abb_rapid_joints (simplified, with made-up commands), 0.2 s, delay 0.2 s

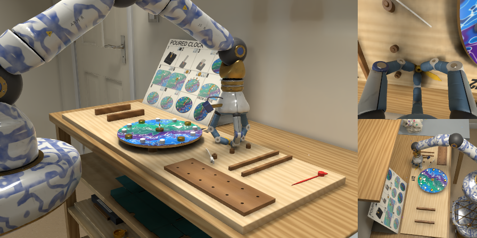R joints 7 49 -7 76 0 57 -74, 599 -134 18, -5 -9 -99, 46 88 -10, 16, tips 0 -16 132, 14 8 132, -14 8 132. Torso joints 491. Base. Camera -52 -783 355, 57 78 -28, 81 -59 -1
MoveAbsJ [6.9,49.2,-7.4,76.2,0.0,56.7,-74.3], v10, fine, tool0;
g_MoveTo 15.7;
Set_thumb [0.0,-15.5,132.3];
Set_index [14.0,8.0,132.3];
Set_middle [-13.9,7.8,132.2];
Set_torso [490.6];
Set_base [0.0,0.0,0.0];

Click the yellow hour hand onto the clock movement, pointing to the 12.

MoveAbsJ [6.9,49.4,-7.5,76.1,-0.1,56.7,-74.2], v10, fine, tool0;
g_MoveTo 9.3;
Set_thumb [0.0,-9.4,132.1];
Set_index [13.6,7.4,132.2];
Set_middle [-12.0,6.8,133.1];
Set_base [0.0,0.1,0.0];
